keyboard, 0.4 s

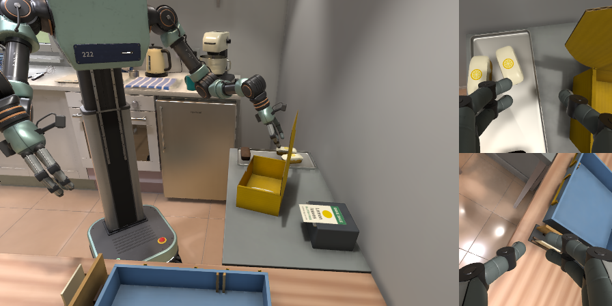R -343 341 480, 50 86 -13, 44 -38 -81, 23, tips 0 -21 145, 12 20 146, -12 20 146. L 214 439 972, 49 87 -11, -22 0 -98, 56, tips 0 37 146, 12 -36 147, -12 -36 147. Base. Camera 562, 2 46 89, 100 -4 0

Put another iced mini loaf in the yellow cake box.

L> d36 f28 w76 q2
